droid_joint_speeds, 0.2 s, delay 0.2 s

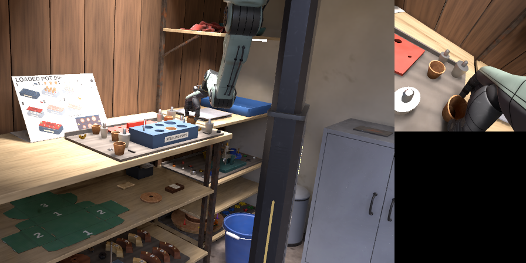R joints 66 34 69 19 -71 -33, 438 -598 68, 0 0 -100, 83 -56 0, 34, tips 19 19 149, 19 92 150, 8 53 90, -14 49 80. Torso joints 703. Base. Camera -223 1355 528, 29 -92 -25, -94 -32 8

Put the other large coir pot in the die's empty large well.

[0.00, 0.02, 0.13, -0.02, -0.15, 0.05, 0.73, 0.000, 0.006, 0.000, 0.000, 0.000, 0.000, 0.000, 0.000, -0.013, 0.000, 0.000, -0.005, 0.000, 0.000, 0.000, 0.00]
